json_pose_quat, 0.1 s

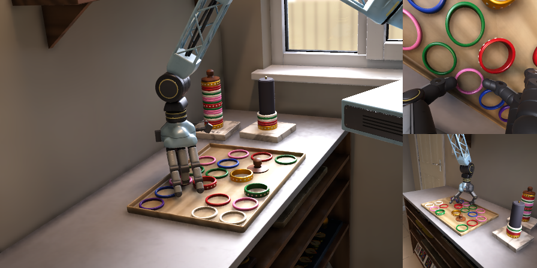R 571 459 22, -1 0 -100, -91 42 1, 52, tips 0 -39 163, 30 118 163, 0 37 166, -30 117 163. Camera -699 1263 671, 78 -54 -33, -59 -80 -8
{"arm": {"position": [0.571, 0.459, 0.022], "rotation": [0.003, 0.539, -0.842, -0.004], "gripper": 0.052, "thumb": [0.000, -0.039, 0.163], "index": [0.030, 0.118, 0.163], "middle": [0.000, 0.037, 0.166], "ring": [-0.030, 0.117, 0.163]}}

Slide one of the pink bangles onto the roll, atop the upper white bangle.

{"arm": {"position": [0.571, 0.459, 0.023], "gripper": 0.037, "thumb": [0.000, -0.035, 0.162], "index": [0.030, 0.110, 0.169], "middle": [0.000, 0.030, 0.164], "ring": [-0.030, 0.111, 0.167]}}
